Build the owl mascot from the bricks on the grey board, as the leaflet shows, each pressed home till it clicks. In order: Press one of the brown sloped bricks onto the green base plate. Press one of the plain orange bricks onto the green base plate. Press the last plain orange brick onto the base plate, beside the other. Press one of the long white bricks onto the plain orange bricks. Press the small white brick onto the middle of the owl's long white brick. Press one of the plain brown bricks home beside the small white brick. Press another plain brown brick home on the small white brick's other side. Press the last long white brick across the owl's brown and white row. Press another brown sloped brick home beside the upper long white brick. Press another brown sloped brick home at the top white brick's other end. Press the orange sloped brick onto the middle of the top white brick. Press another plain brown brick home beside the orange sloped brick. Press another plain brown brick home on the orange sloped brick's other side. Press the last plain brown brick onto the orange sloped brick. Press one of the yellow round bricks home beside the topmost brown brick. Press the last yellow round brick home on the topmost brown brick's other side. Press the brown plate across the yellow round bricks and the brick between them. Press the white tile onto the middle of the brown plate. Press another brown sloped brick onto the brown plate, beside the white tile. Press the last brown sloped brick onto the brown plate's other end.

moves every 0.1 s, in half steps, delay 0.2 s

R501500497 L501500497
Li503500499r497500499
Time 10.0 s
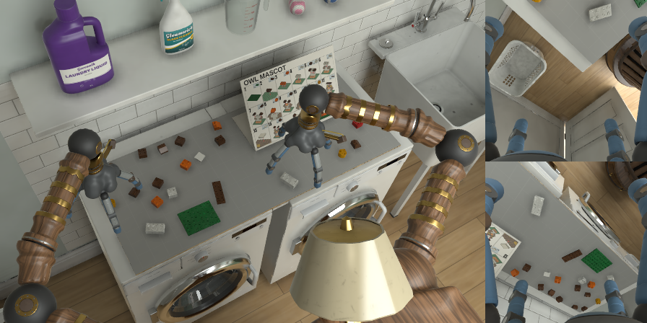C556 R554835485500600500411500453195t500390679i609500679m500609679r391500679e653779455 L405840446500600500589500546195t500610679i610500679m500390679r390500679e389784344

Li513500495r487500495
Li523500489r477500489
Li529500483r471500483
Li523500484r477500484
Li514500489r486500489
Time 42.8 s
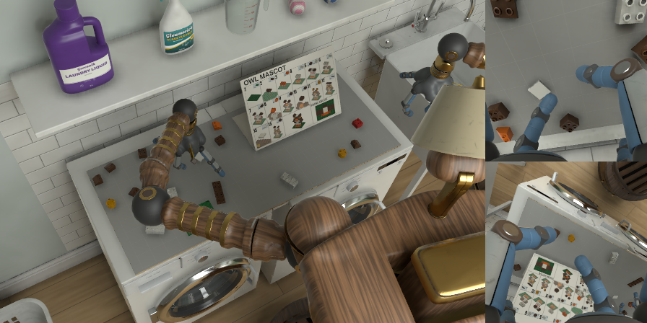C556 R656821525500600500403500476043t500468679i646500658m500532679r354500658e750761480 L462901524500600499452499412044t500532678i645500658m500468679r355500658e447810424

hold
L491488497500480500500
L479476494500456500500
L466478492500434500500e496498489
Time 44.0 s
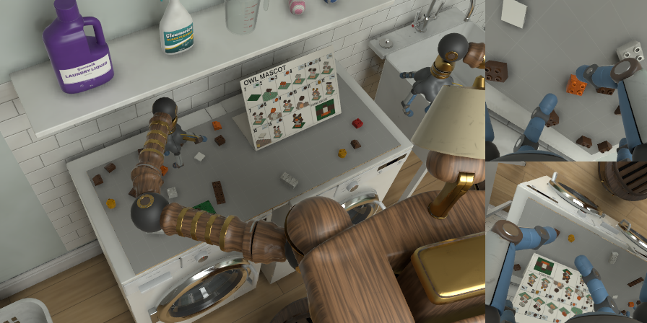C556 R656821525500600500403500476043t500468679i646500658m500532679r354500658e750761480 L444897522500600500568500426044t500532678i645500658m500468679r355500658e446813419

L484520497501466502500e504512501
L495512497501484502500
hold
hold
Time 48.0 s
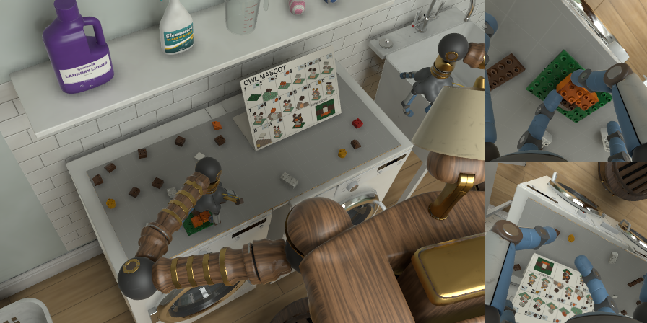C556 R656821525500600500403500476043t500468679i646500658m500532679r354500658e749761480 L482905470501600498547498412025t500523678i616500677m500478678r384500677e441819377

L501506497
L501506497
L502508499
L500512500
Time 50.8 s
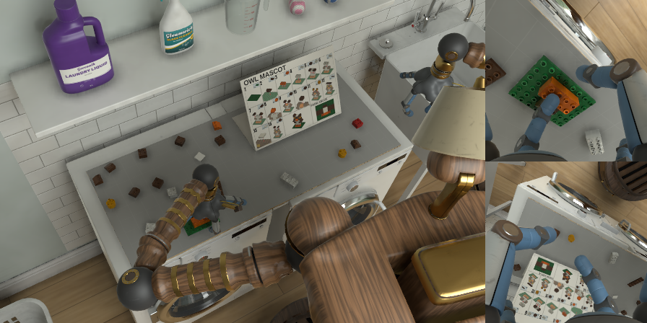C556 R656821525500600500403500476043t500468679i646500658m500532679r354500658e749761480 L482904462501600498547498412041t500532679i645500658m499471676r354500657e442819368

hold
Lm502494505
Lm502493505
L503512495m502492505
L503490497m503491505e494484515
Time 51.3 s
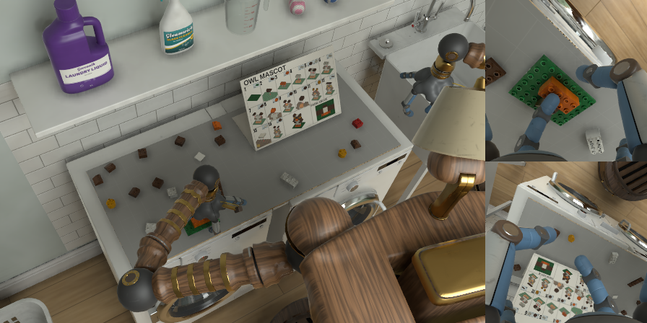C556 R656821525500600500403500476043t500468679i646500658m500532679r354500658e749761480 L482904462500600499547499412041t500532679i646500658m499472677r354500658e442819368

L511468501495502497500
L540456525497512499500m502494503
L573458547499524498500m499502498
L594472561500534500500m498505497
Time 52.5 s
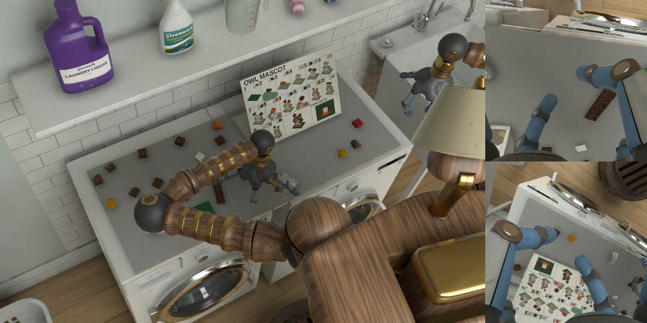C556 R656821525500600500403500476043t500468679i646500658m500532679r354500658e749760480 L529894492499600498476498403045t500532679i646500658m500468679r354500658e450814427

L597512562503542497500e565502600
L588516555503536497500e561506583
L572520545504526499500e556508566
L548526530502516499500
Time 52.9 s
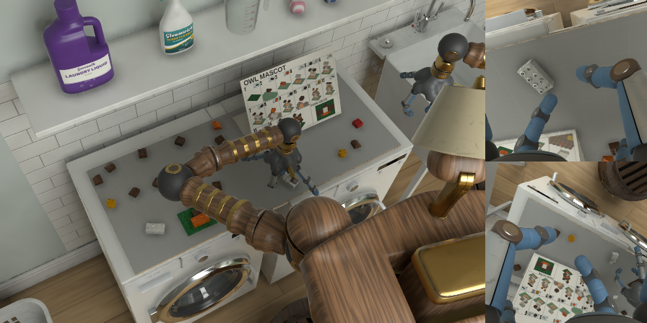C556 R656821525500600500403500476043t500468679i646500658m500532679r354500658e749760480 L550896506500600499446499416045t500532679i646500658m500468679r354500658e464815450

L527528516502510499500
L510518505
L500506500
hold
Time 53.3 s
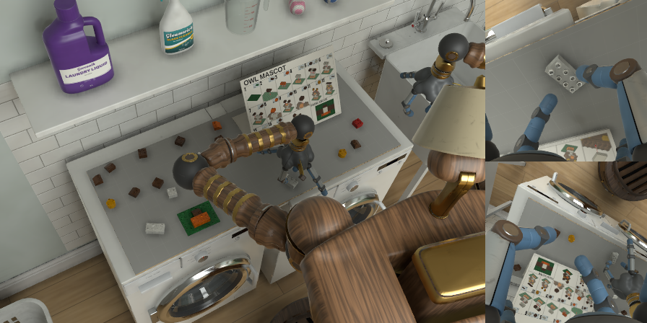C556 R656821525500600500403500476043t500468679i646500658m500532679r354500658e750760480 L558901511499600499439499421045t500532679i646500658m500468679r354500658e471817457

hold
hold
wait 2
L497502497
hold
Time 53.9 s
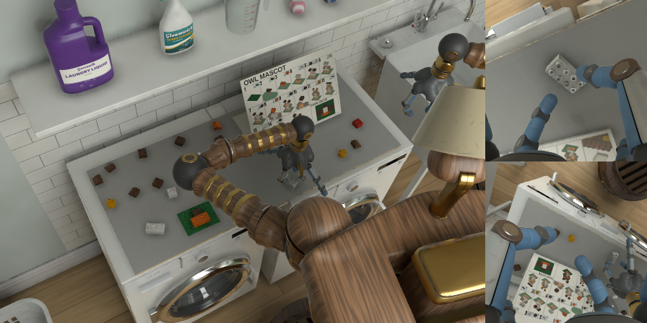C556 R656821525500600500403500476043t500468679i646500658m500532679r354500658e750760480 L558901511500600500439500421045t500532679i646500658m500468679r354500658e470817456

hold
hold
L497518499
L496536499t500497500m500504500
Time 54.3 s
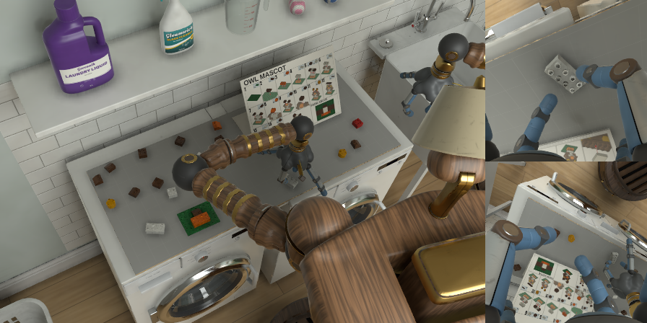C556 R656821525500600500403500476043t500468679i646500658m500532679r354500658e750760480 L558901511500600500439500421045t500532679i646500658m500468679r354500658e470817456

L496536499t500495500m500506500
L497526499t500495500
L499516498t500494500m500506500
Lt500495500m500506500
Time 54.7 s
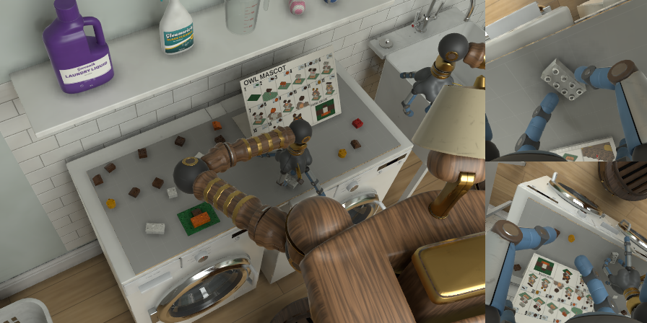C556 R656821525500600500403500476043t500468679i646500658m500532679r354500658e750760480 L557908511500600500439500421036t500528679i646500658m500472679r354500658e471821455

Lt500494500m500506500
Lt500499499m500502499
Lt500491495i497500503m500514492r502500502
Lt500482489i493500506m500527483r505500505
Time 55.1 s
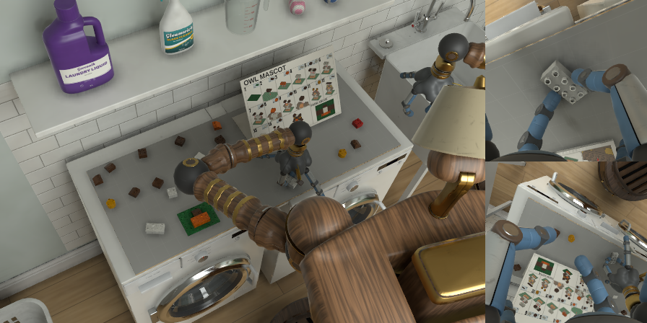C556 R656821525500600500403500476043t500468679i646500658m500532679r354500658e750760480 L557908511500600500439500421029t500524680i646500658m500476680r354500658e471821455

Lt500476485i492500506m500534477r509500508
L499496498i492500506m500533479r509500507
L499476498i492500506r508500506e496482506
L494452496500498500500t500478487i492500505r508500506e489470504
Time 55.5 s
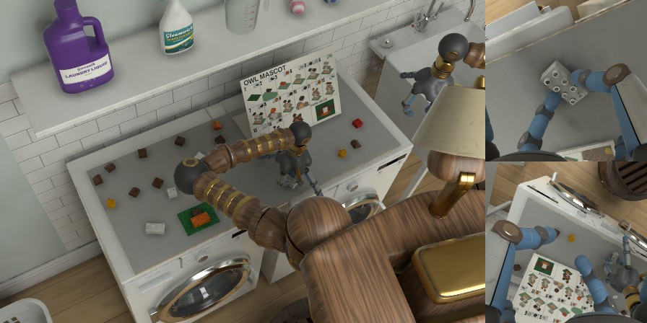C556 R656821525500600500403500476043t500468679i646500658m500532679r354500658e750761480 L557908511500600500439500421025t500522678i638500664m500478678r362500664e471821455

L471438482500492500500i492500505r508500505e468466481
L443436468500482500500i492500505r508500505e449468456
L416452456500472500500i492500505e437478431
L399472450500466500500i492500505r506500504e432488411
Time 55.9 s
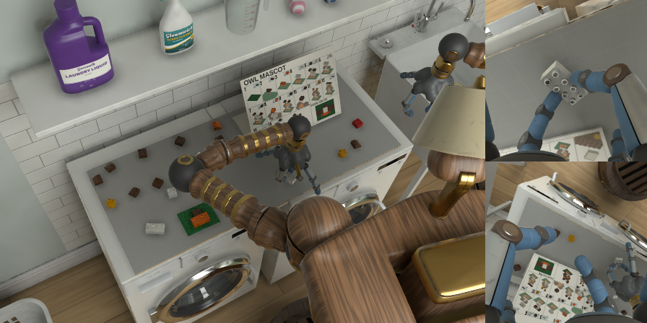C556 R656821525500600500403500476043t500468679i646500658m500532679r354500658e750761480 L551896508500600501445500417025t500522678i628500670m500478678r372500671e464814451

L394486447499460498500i491500504r506500503e437496399
L393494445498456501500e442496395
L395496445498454501500i494500503r502500501e449496393
L395498445498452501500r503500501e457500390
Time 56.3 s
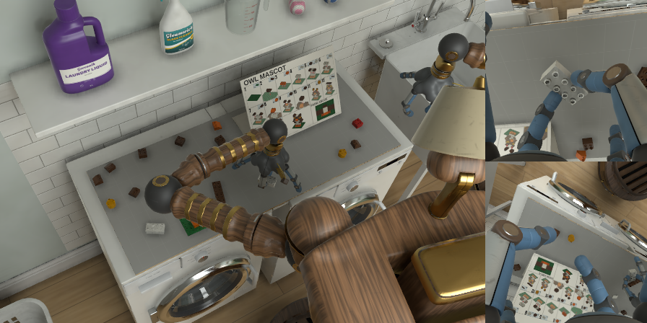C556 R656821525500600500403500476043t500468679i646500658m500532679r354500658e750761480 L528891497500600501471501404025t500522678i618500676m500478678r379500675e450813429

L393500445498452501500e463496390
L393502445498452501500e472498391
L393502445499452503500r504500501e478498391
L395506445499456503500e485498393
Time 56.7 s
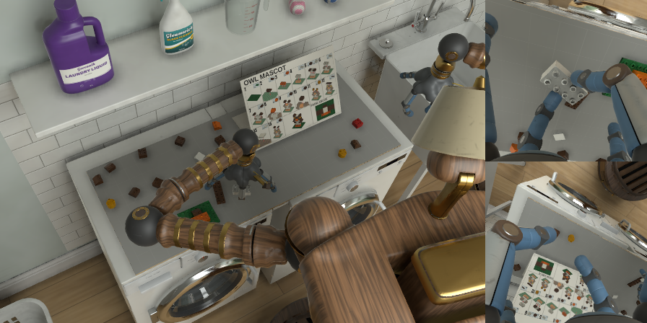C556 R656821525500600500403500476043t500468679i646500658m500532679r354500658e750761480 L505890486500600500508500400025t500522678i615500677m500478678r382500676e441813403

L396508446498460501500e491496398
L401512449500464500500e497494408
L416522456501472502500
L435530465499482503500
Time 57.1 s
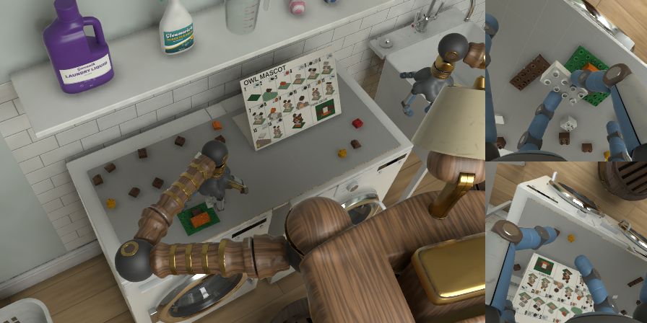C556 R656821525500600500403500476043t500468679i646500658m500532679r354500658e750761480 L482892474500600500538500408025t500522678i615500677m500478678r385500677e439813380

L464532480498490501500
L489532491
L499520498
L502506499501500502500
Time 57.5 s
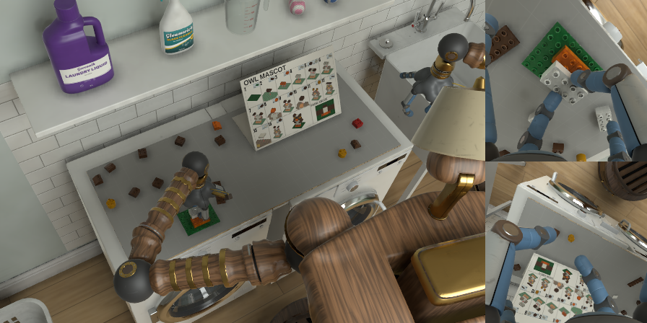C556 R656821525500600500403500476043t500468679i646500658m500532679r354500658e749761480 L473899470500600500546499411025t500522678i615500677m500478678r385500677e440815372

hold
hold
hold
hold
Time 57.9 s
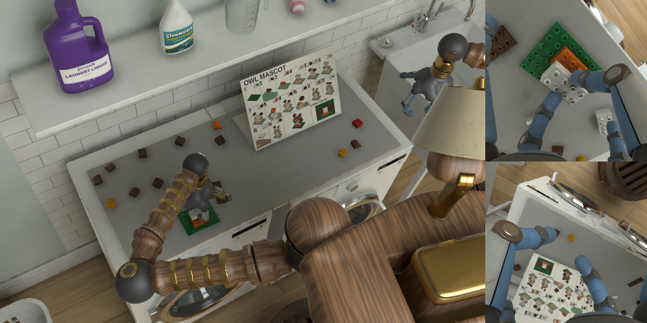C556 R656821525500600500403500476043t500468679i646500658m500532679r354500658e749761480 L473899470500600500546500411025t500522678i615500677m500478678r385500677e440816372

hold
L502500499
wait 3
L499508498
L499514496501502497500
L499514496
L499508498
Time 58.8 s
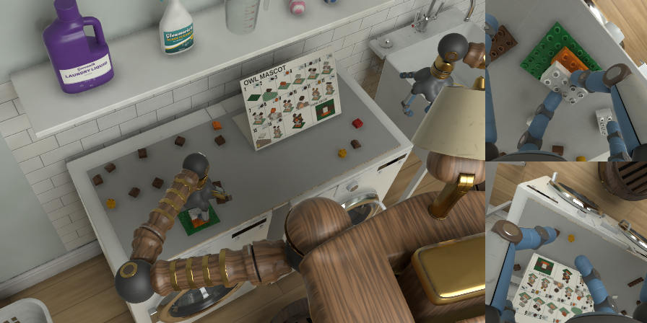C556 R656821525500600500403500476043t500468679i646500658m500532679r354500658e749761480 L473900470500600500546500411025t500522678i615500677m500478678r385500677e440816372

L501508497
L501512497
L501520497
L501528497
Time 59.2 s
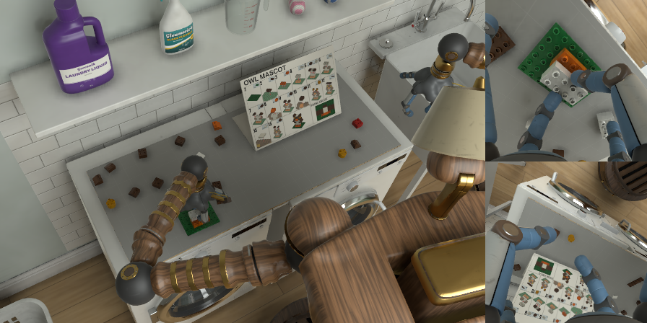C556 R656821525500600500403500476043t500468679i646500658m500532679r354500658e749761480 L473902470501600500546500411025t500522678i615500677m500478678r385500677e441817371

L501526497
hold
hold
L499512498t500483491m500526485
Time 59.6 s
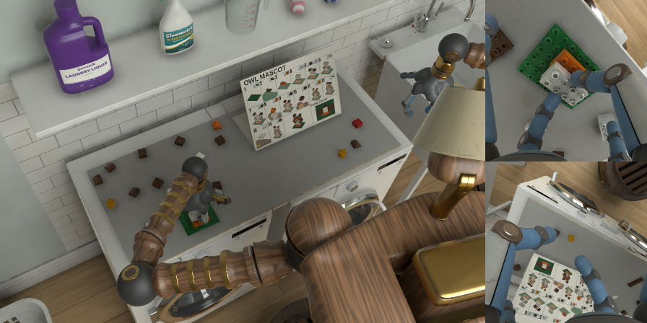C556 R656821525500600500403500476043t500468679i646500658m500532679r354500658e749761480 L473903470501600501546500411024t500522677i615500677m500478678r385500677e441818371

L499502498t500494497m500509496
L501502497t500501500m500499500
L501502497
L501498497t500501500m500499500e497490505
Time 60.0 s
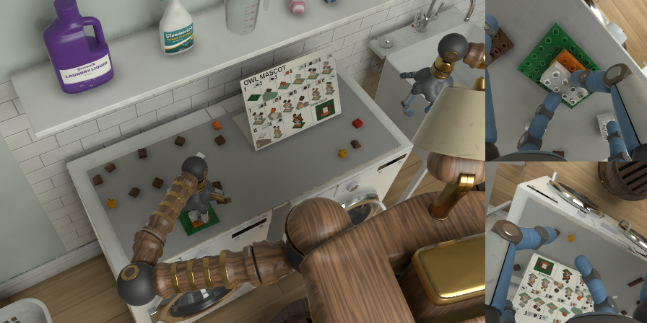C556 R656821525500600500403500476043t500468679i646500658m500532679r354500658e749761480 L473903470501600500546500411027t500523678i615500677m500477678r385500677e441818371

L499492498t500502499m500499499
L500470500t500506500i507500497m500494500r493500497
L496450506t500508500i517500491m500493500r481500490
L468450532500504500500t500505501i521500487m500494501
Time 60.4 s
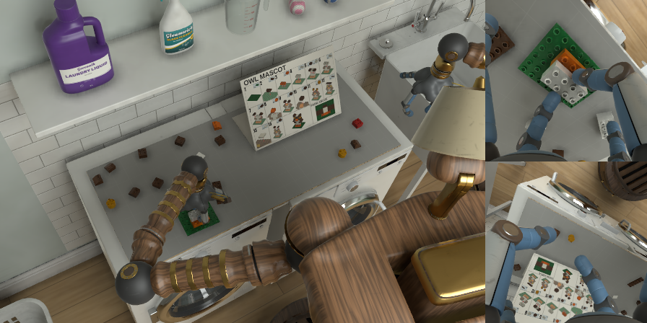C556 R656821525500600500403500476043t500468679i646500658m500532679r354500658e749761480 L473899470501600500546500411032t500526678i616500677m500474678r384500676e440816371

L438464561500510500500i520500486r484500490
L419486580498514501500i515500489r486500490e491476566
L416506583501514502500i510500492r488500491e495482573
L429526572501512502500t500501500e500496563
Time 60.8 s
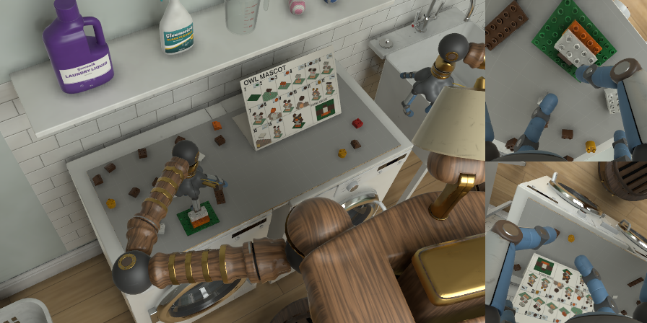C556 R656821525500600500403500476043t500468679i646500658m500532679r354500658e749761480 L461891481501600500540499408043t500531679i640500662m500469679r363500665e438810381

L446536554503508501500i503500498r496500496e505510551
L468540530503506503500
L485536511
L497524503
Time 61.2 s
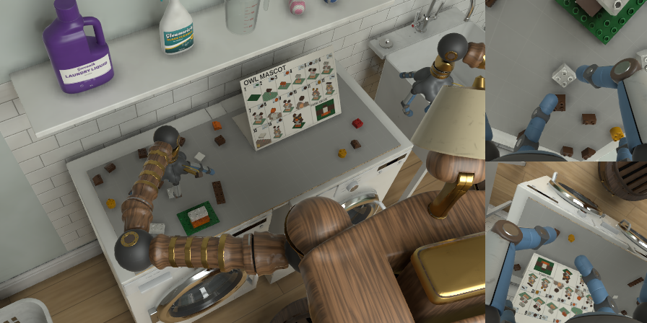C556 R656821525500600500403500476043t500468679i646500658m500532679r354500658e749761480 L449898494501600499533499406044t500532679i646500658m500468679r355500658e439811392

L499508498501500502500
L501502497
hold
L501504497
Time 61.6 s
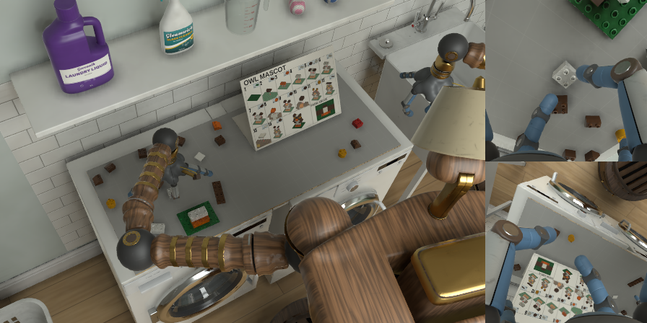C556 R656821525500600500403500476043t500468679i646500658m500532679r354500658e749761480 L448901495500600500533500406044t500532679i646500658m500468679r354500657e439812392

L499520498
L497538499500502500500t500498500m500503500
L499538498t500496500m500505500
L499526498t500496500m500505500
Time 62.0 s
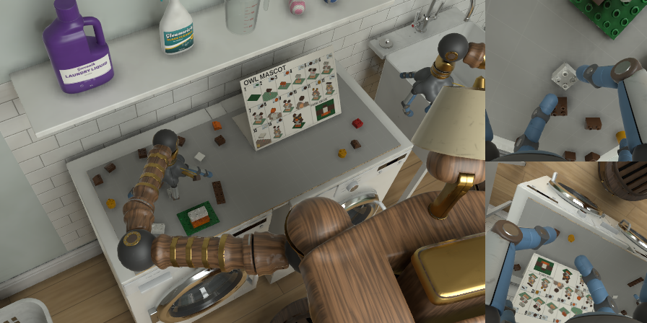C556 R656821525500600500403500476043t500468679i646500658m500532679r354500658e749761480 L448905495500600500532500405044t500532679i646500658m500469679r354500657e440815393

L499514498t500496500m500505500
Lt500496500m500505500
L501502497t500496500m500505500
Lt500496500m500506500
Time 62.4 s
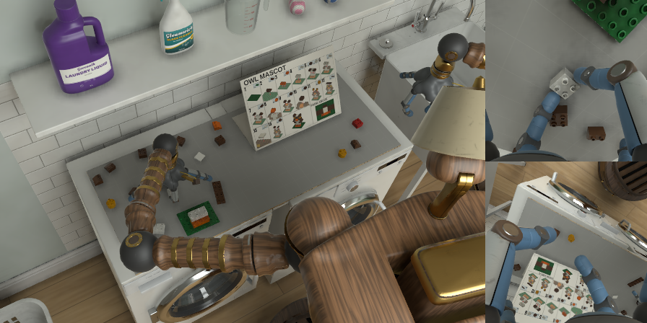C556 R656821525500600500403500476043t500468679i646500658m500532679r354500658e749761480 L448909495500600500532500405032t500527679i646500658m500475679r354500657e441817393

Lt500498500m500501499
Lt500492496i497500502m500513493r502500502
Lt500484490i494500505m500525484r504500504
L502498499t500477486i492500506m500534478r507500506
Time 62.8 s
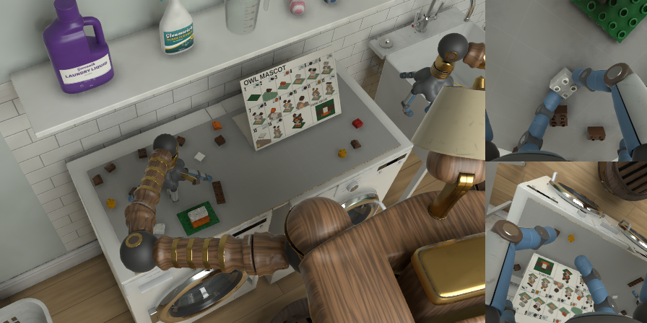C556 R656821525500600500403500476043t500468679i646500658m500532679r354500658e749761480 L448909495500600500532500405028t500524679i645500658m500477679r355500657e441817393

L502476499i492500506r508500506e494480502
L503450497t500479488i492500506r508500506e491468497
L512426485500496500500i492500505m500532479r508500506e489462485
L528418471500494500500t500479487i492500505r508500505e489460472
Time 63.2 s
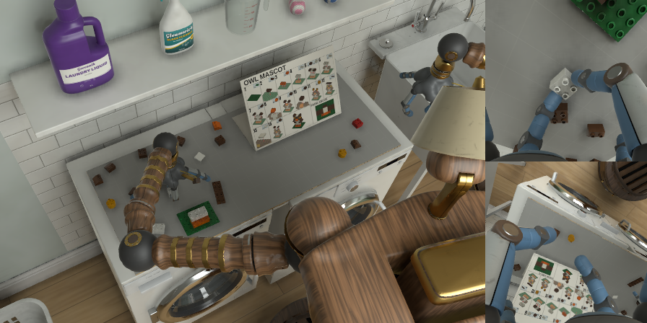C556 R656821525500600500403500476043t500468679i646500658m500532679r354500658e749761480 L448903495500600500532500405025t500523678i636500665m500478678r363500664e440813392

L551434449500490500500i492500505r508500505e491468461
L570458432499488498500i492500505r508500505
L580480423499486498500i492500505r508500505
L578496423499486498500i492500504r509500505
